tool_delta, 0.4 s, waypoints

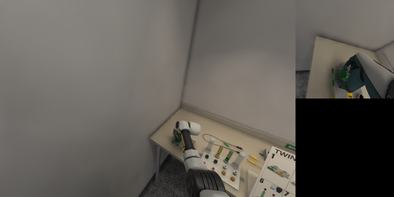R 219 663 567, 0 100 0, -29 0 96, 25, tips 15 19 124, 15 75 126, 6 43 74, -10 40 65, -22 40 59. Base. Camera 719, 0 49 87, 100 0 0

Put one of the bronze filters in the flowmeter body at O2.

R499499489500500500501t500499500i500501500m500500501r500500501l500499501 B500500500
